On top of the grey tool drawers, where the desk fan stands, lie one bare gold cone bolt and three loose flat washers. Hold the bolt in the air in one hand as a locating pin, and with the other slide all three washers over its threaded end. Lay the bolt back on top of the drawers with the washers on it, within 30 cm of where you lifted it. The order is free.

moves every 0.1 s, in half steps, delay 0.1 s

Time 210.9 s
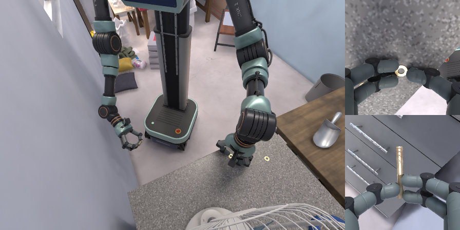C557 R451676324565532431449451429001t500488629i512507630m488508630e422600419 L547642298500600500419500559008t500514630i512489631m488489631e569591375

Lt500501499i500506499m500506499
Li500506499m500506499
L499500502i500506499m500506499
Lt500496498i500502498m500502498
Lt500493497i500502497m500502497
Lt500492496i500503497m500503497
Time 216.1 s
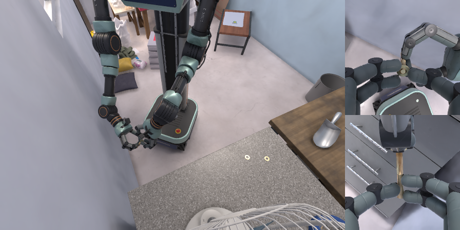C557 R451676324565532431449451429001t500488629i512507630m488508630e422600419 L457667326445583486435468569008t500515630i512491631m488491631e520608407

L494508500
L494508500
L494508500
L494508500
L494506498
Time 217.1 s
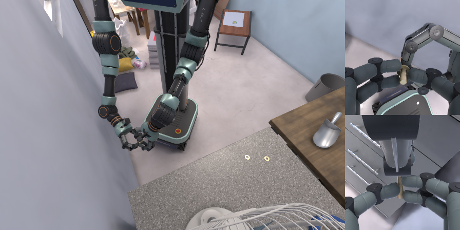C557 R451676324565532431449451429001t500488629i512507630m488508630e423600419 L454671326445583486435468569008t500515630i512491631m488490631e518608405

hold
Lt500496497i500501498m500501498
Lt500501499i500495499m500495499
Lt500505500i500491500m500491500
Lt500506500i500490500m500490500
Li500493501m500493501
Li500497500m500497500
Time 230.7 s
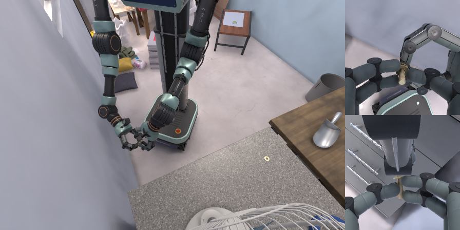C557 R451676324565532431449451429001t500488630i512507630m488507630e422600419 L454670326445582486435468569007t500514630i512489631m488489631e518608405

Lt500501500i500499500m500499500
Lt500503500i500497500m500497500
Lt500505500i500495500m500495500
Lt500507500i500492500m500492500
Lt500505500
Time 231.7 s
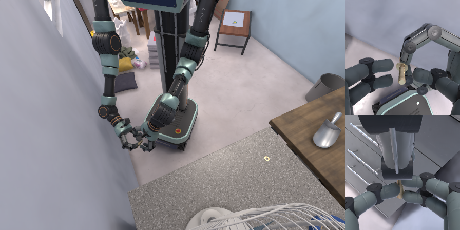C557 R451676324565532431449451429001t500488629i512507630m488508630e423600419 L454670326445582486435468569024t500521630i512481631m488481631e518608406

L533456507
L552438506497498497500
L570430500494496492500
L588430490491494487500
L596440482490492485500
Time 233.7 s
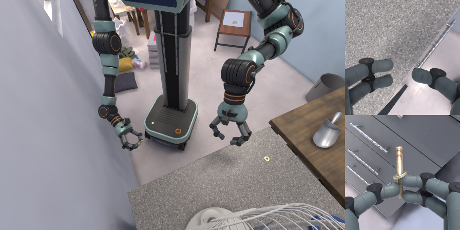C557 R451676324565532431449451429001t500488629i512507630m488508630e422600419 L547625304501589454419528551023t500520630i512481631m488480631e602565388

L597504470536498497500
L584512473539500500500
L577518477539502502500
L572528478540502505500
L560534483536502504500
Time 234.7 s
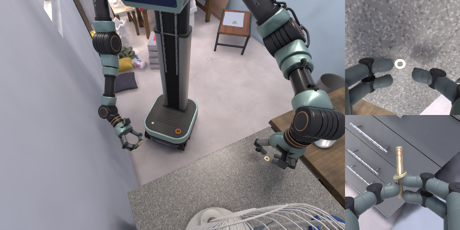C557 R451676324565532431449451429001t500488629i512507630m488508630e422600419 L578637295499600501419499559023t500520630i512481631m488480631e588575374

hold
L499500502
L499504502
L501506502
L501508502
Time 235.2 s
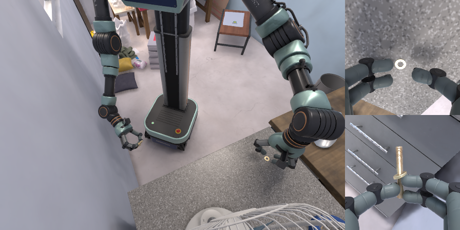C557 R451676324565532431449451429001t500488629i512507630m488508630e422600419 L578638295500600501419499559023t500520630i512481631m488480631e588576374

L501510502
L500510500
L500508500
L499506502
L499506502
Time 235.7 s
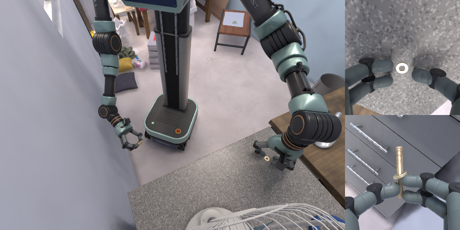C557 R451676324565532431449451429001t500488629i512507630m488508630e422600419 L579641295500600501419499559023t500520630i512481631m488480631e586577374

L499506504
L499504502
L499504504
L499506502
L499496502
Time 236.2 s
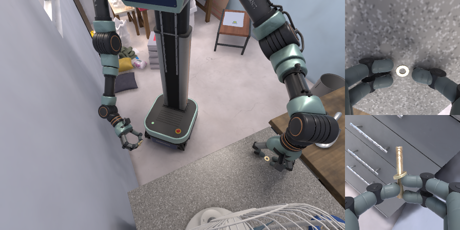C557 R451676324565532431449451429001t500488629i512507630m488508630e422600419 L579642295500600500419500559022t500520630i512481630m488481630e586578374

Li500499500
hold
L499498504
hold
hold
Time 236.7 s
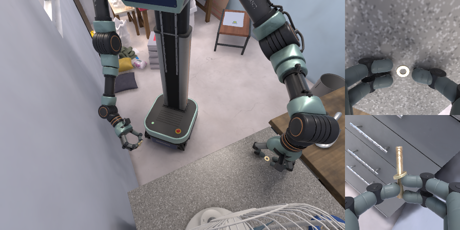C557 R451676324565532431449451429001t500488629i512507630m488508630e422600419 L579642295500600500419499559023t500520630i512480631m488481631e586578374

Lt500495500i500505500m500505500
L499498502
Lt500495500i500505500m500505500
Lt500497500i500505500m500505500
L499500504t500497500i500505500m500505500
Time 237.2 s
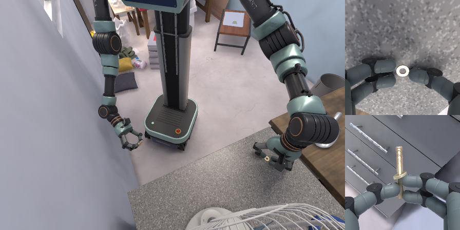C557 R451676324565532431449451429001t500488629i512507630m488508630e422600419 L579642295500600500419500559013t500515630i512485631m488485631e586578374

Lt500497500i500505500m500505500
Lt500497500i500505500m500505500
Lt500501500i500501500m500501500
Lt500499498i500502498m500502498
Lt500496496i500503497m500503497
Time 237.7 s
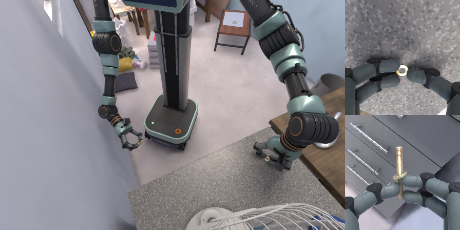C557 R451676324565532431449451429001t500488629i512507630m488508630e422600419 L579642295500600500419500559008t500514630i512489630m488490630e586578374

Lt500495497
hold
Li500504499m500504499
hold
hold
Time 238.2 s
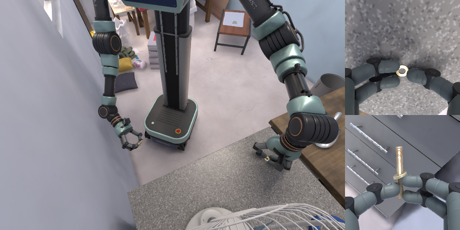C557 R451676324565532431449451429001t500488629i512507630m488508630e422600419 L579642295500600500419500559008t500514629i512489630m488490630e586578374

L499482502
L497466503498500499500
L483446508488498497500
L465438515480498497500
L448442523470498496500
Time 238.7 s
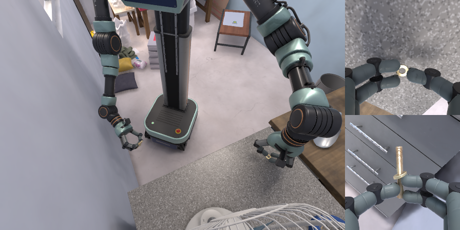C557 R451676324565532431449451429001t500488629i512507630m488508630e422600419 L574632296502600491419507558007t500514629i512489631m488490631e593573378

L437454527464498496500
L428466528463500498500
L422472529461500500500
L411478532462500502500
L401486536468502504500
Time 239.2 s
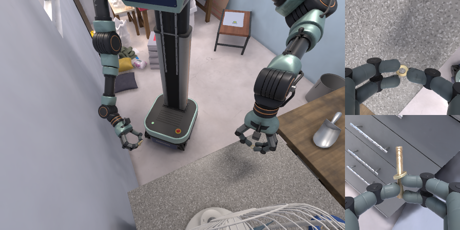C557 R451676324565532431449451429001t500488629i512507630m488508630e422600419 L555625302504591459419527552007t500514629i512489631m488490631e604559386

L397496535475502508500
L393506535482504512500
L396518534494506515500
L394526533502508517500
L398534533509510519500
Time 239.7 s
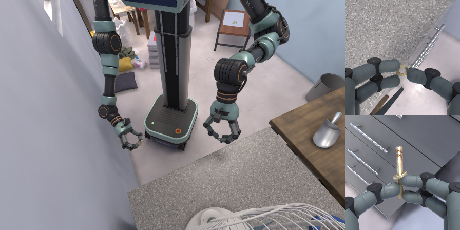C557 R451676324565532431449451429001t500488629i512507630m488508630e422600419 L528629310491587451418521553007t500514629i512489631m488490631e585591399

L396538532513510520500
L399540531515510521500
L398540533515510521500
L398540533515512523500
L400538531515512523500
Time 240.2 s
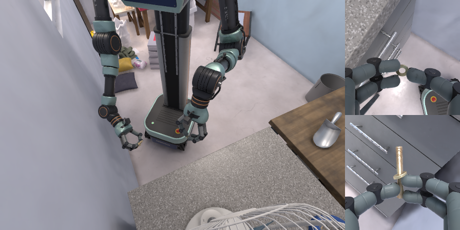C557 R451676324565532431449451429001t500488629i512507630m488508630e422600419 L501639318471589464422499562007t500514629i512489631m488490631e556607407

L402538532515510521500
L399542531515510521500
L399542529513510520500i500505497m500504497
L401544529513510520500
L403546528513510520500
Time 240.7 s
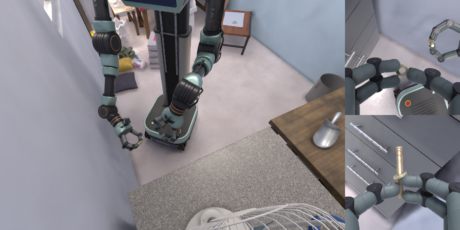C557 R451676324565532431449451429001t500488629i512507630m488508630e422600419 L475651325453586479429478567007t500514630i512489631m488490630e534610411

L409548523512510518500
L422552514509506513500
L443552505504502507500
L461544500
L476530498
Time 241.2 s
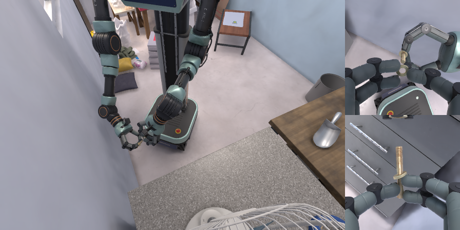C557 R451676324565532431449451429001t500488629i512507630m488508630e423600419 L459663327445583486434468568007t500514630i512489630m488490630e522608409

L490514499500500500500
hold
L502498501
L502498501
hold
L500500500
L500504500
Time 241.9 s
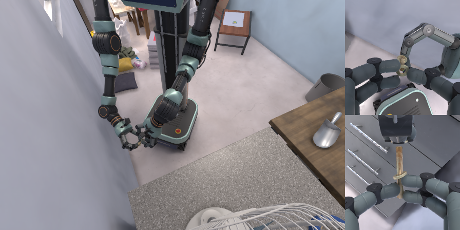C557 R451676324565532431449451429001t500488629i512507630m488508630e423600419 L458665327445583486434468568007t500514630i512489630m488490630e521608408

L498504499
L498502499
L498502501
L499502502
L498504501
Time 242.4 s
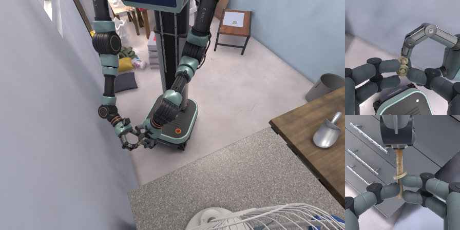C557 R451676324565532431449451429001t500488629i512507630m488508630e422600419 L457666326445583486434468568007t500514630i512489630m488490630e520608408

L496504501
L496506501
L494506500
L494508500
L494508500m500503499
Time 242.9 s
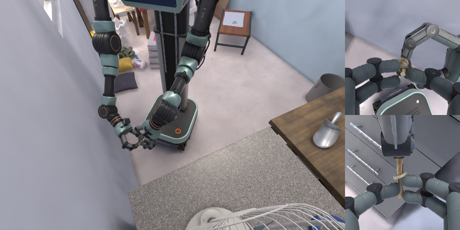C557 R451676324565532431449451429001t500488629i512507630m488508630e422600419 L456668326446583486434468568007t500514630i512489630m488490630e519608407

L494508500
L494506498
L496504499
L498502501
hold
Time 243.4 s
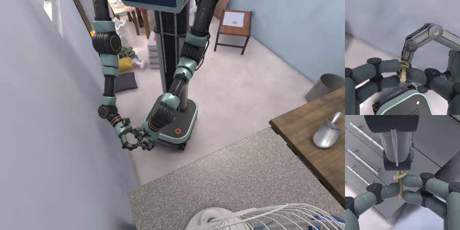C557 R451676324565532431449451429001t500488630i512507630m488508630e422600419 L455670326445583486434468568007t500514630i512489630m488490631e519608406

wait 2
Lt500497499i500502499m500502499
Lt500499500i500501500m500501500
Lt500502500i500498500m500498500
Lt500503500i500497500m500497500
Lt500505500i500495500m500495500
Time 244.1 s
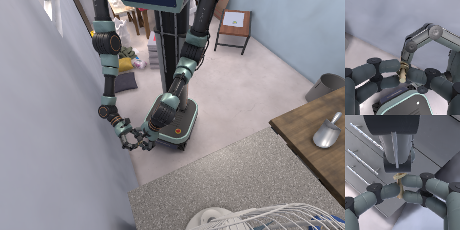C557 R451676324565532431449451429001t500488630i512507630m488508630e423600419 L455670326445583486434468568010t500515630i512488630m488489631e519608406

Lt500506500i500493500m500492500
Li500494500m500493500
Lt500502499
hold
hold
L506492502
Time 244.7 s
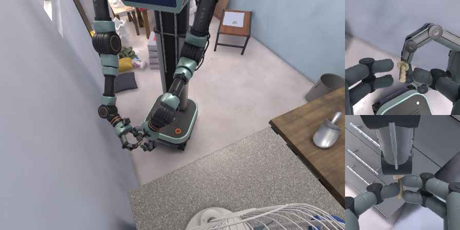C557 R451676324565532431449451429001t500488630i512507630m488508630e422600419 L455670326445583486434468568023t500521629i512481631m488481631e519608406

L514480504
L521466508
L527456509
R501496504505502495500 L530456510
R502498507515506483500 L529458508
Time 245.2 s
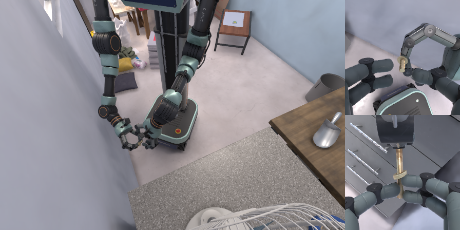C557 R451676324565532431449451429001t500488630i512507630m488508630e423600419 L459663327445583486434468568023t500521629i512481631m488481631e522608409

R506498510521508475500 L521468506499502502500
R504496509524508473500 L512478503500502506500
R503496511526508472500 L504488501500502508500
R503496511524508471500 L498496501499502510500
R505496512524508471500 L494500500499502510500
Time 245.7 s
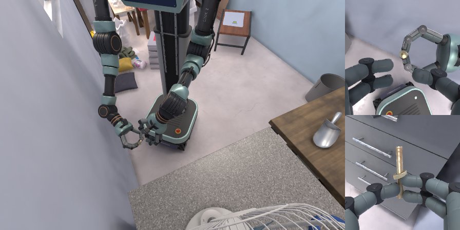C557 R452676326568531433435482426001t500488630i512507630m488508630e422601420 L463657328441580486437465569023t500521629i512481631m488481631e527609410

R503496511524508473500 L494504500499502510500
R504496509526508474500 L494504498499502510500
R504496509526508474500 L494504500499502510500
R504494509524508471500 L494502500499502510500
R501494511524510471500 L494502500499504510500
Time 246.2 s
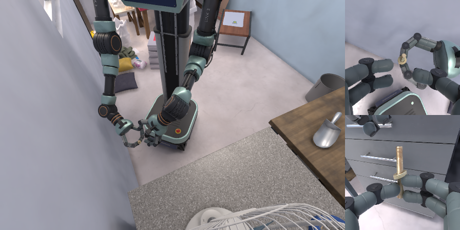C557 R453675328570529435430515431001t500488630i512507630m488508630e422601421 L461658327434574487441460571023t500521629i512481631m488481631e529609409

R502494509524510471500 L494502498499504510500
R504494509524508473500 L494502498499502510500
R502492507524508473500 L494502500499502510500
R502494509526508472500 L494502500499502510500
R500492506524508471500 L494502500499502510500
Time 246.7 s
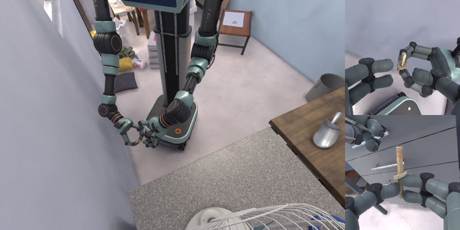C557 R454674330572526436432547443001t500488630i512507630m488508630e422602422 L459659327428568489447455572023t500521629i512481631m488481631e531609407

R500492506524508471500 L494502500499502510500
R500492506524508473500 L494502500499502510500
R502494509526508474500 L494502498499502510500
R502492507520508479500 L488506499500502508500
R501494504509504488500 L479514501
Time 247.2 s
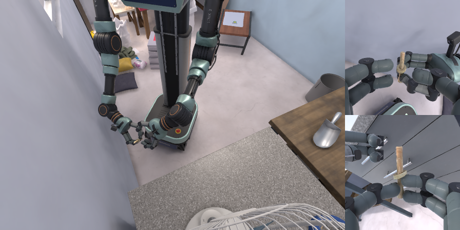C557 R454673331573523436442571459001t500488630i512507630m488508630e422602423 L457660326422562490452452573023t500521629i512481631m488481631e531609405

L471520500
L469522498
L471518499
L477516500
L484510500
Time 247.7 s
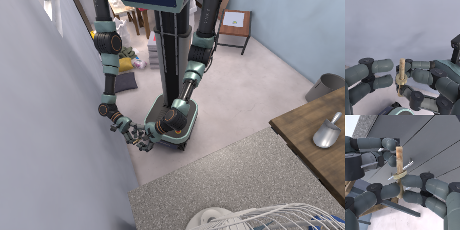C557 R454673331573522435444573461001t500488630i512507630m488508630e422602423 L450665326421561490453451573023t500521629i512481631m488481631e525608402

L489508501
hold
hold
hold
L499498502t500495500i500504500m500504500
Lt500494500i500505500m500505500
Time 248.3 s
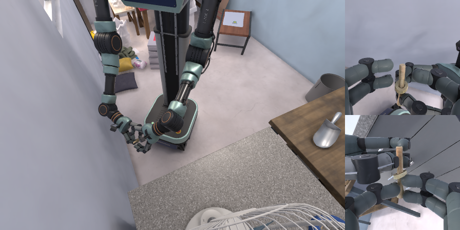C557 R454673331573522435444573461001t500488630i512507630m488508630e422602423 L448667325422561490453451573023t500521629i512481631m488481631e524608401

Li500505500m500505500
Lt500497500i500505500m500505500
Lt500498500i500505500m500505500
Lt500498500i500505500m500505500
Lt500497500i500505500m500505500
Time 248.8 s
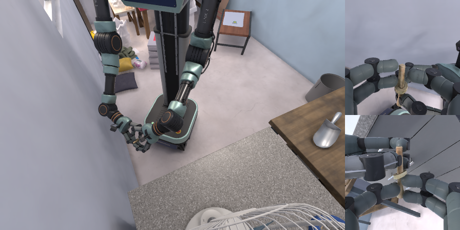C557 R454673331573522435444573461001t500488630i512507630m488508630e422602423 L448667325422561490453451573009t500514629i512488631m488488631e524608401

Lt500496500i500500499m500501500
Li500499500
Lt500500499i500502499m500502499
Lt500499498i500505498m500505497
Lt500496497i500507497m500507497
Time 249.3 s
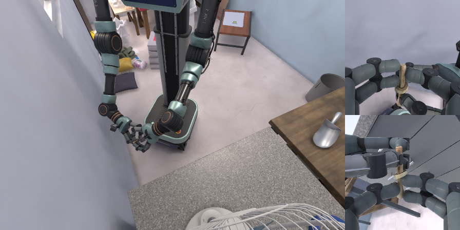C557 R454673331573522435444573461001t500488630i512506630m488508630e422602423 L448667325422561490453451573005t500512629i512490631m488490631e524608401

Lt500495497m500506497
hold
Lt500495497i500505498
Lm500506497
hold
Rt500506496i500495497m500494497
Rt500502499i500498499m500498499
Rt500499500i500501500m500501500
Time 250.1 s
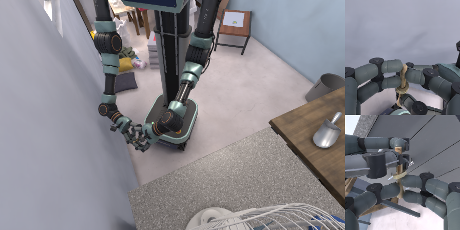C557 R454673331573522435444573461002t500488630i512506630m488508631e422602423 L448667325422561490453451573003t500511628i512492630m488491630e524608401

Rt500498500i500502500m500502500
Rt500497500i500504500m500504500
Rt500496500i500505500m500505500
Rt500488500i500514500m500512500
Rt500489501i500513501m500512500
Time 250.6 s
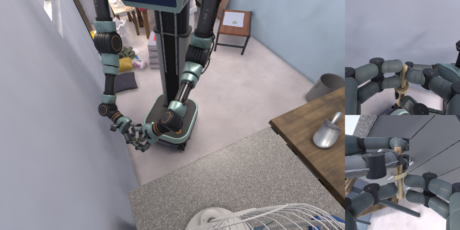C557 R454673331573522435444573461019t500479630i512516630m488516631e422602423 L448667325422561490453451573003t500512628i512492630m488492630e524608401

Rt500493500
hold
Rt500501499i500502500
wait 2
R494496507
R488494513 L504498499
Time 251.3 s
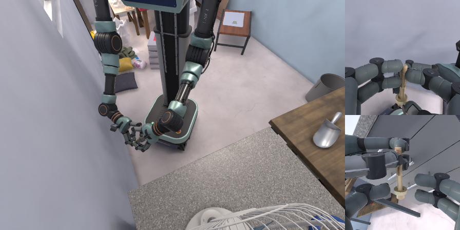C557 R454673331573522435444573461030t500476629i512523631m488523631e422602423 L448667325422561490453451573003t500512628i512492630m488492630e524608401

R479492523 L518494495
R476488529 L536488489
R478486542 L561478481
R485482554 L582468472499498498500
R497480564 L593456471496494493500
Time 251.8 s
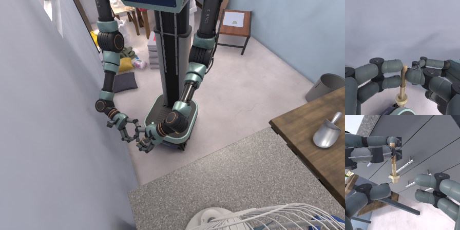C557 R448671338573523436443573461029t500476629i512523631m488523631e424607437 L457664322422561490452451573003t500512628i512492630m488492630e533609400

R506480564 L590446474493488488500
R509482567 L588434474490486483500
R511482561 L583430475491484481500
R510486555 L583430475491484479500
R508488548 L585430475489482478500
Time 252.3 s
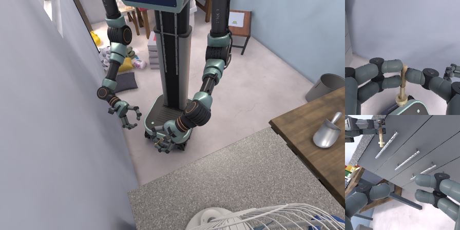C557 R450666354573523435443573462029t500476629i512523631m488523631e430609456 L480649315432570477439463570003t500512628i512492630m488492630e552607402

R508488539 L583430475489482478500
R506490531 L583430477489482478500
R505494518 L585428475491484479500
L585434475494484478500
R499498502 L591444471498486477500
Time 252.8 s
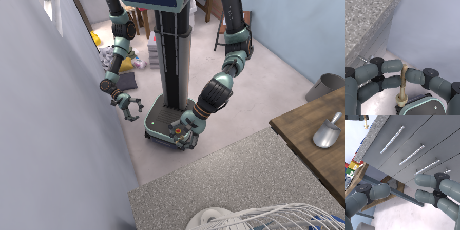C557 R451664362573522435443573461029t500476629i512523631m488523631e432609463 L505631307453579461422484561003t500512628i512492630m488492630e573598397

L596454468503488474500
L598470466511492474500
L601482465518496472500
L602494461524498473500
L595504461528498474500
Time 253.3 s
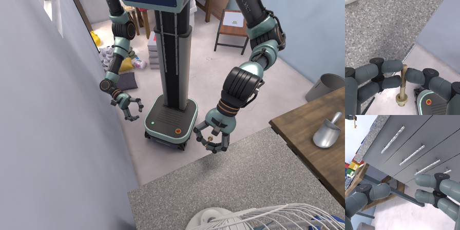C557 R451664362573522435444573461029t500476629i512523631m488523631e432609463 L528624299474591467417496555003t500512628i512492630m488492630e586584383

L590514464530500475500
L588518466532500473500
L585524467531500475500
L581526468529500477500
R499498502 L571536474527502478500
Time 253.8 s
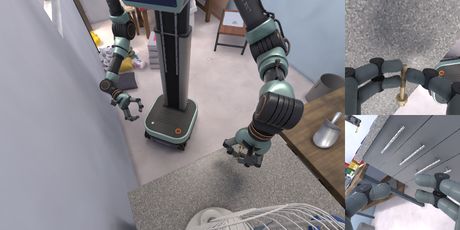C557 R451664362573522435444573461029t500476629i512523631m488523631e432609463 L553629290494600493416499554003t500512628i512492630m488492630e575583369

L553544481519502482500
L527544491511502490500
L509536498503500495500
L499520502
hold
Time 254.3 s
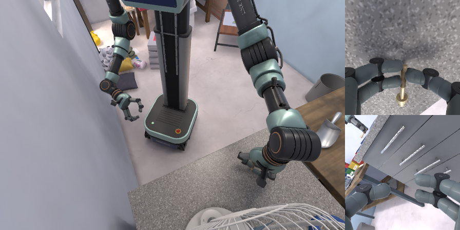C557 R451664362573522435444573461029t500476629i512523631m488523631e432609463 L562640287503600506416499554003t500512628i512492630m488492630e567583363

hold
hold
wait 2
R498500501
hold
hold
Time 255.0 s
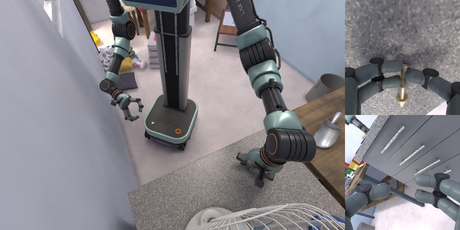C557 R451664362573522435444573461029t500476629i512523631m488523631e432609463 L562640287503600505416500554003t500512628i512492630m488492630e567584363

hold
L499500502
L499502502
L499506502
L499506504
L499504504
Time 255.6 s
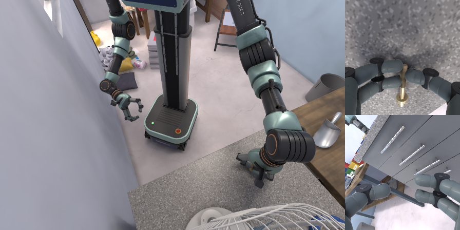C557 R451664362573522435444573461029t500476629i512523631m488523631e432609463 L562641287503600505416500554003t500512628i512492630m488492630e567584363

L499504504
L499504502
L499504502
L499496504
hold
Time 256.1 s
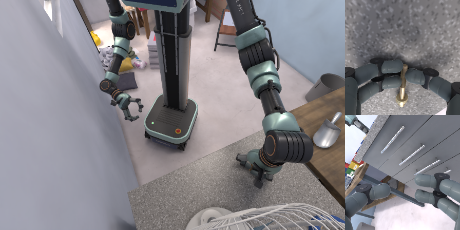C557 R451664362573522435444573461029t500476629i512523631m488523631e432609463 L562642287503600505416500554003t500512629i512492630m488492630e567584363

hold
hold
hold
Lt500495498m500504498
Lt500497499i500503499m500502499
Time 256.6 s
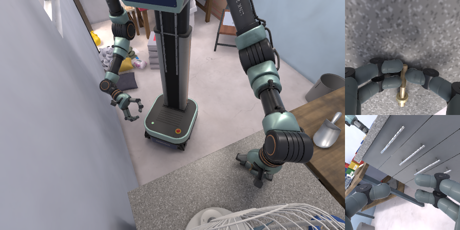C557 R451664362573522435444573461029t500476629i512523631m488523631e432609463 L562642287503600505416500554003t500512629i512492630m488492630e567584363

Lt500499500i500501500m500501500
L498498501t500501500i500499500m500499500
Lt500503500i500497500m500497500
Lt500504499i500496499m500496499
Lt500507500i500490500m500492500
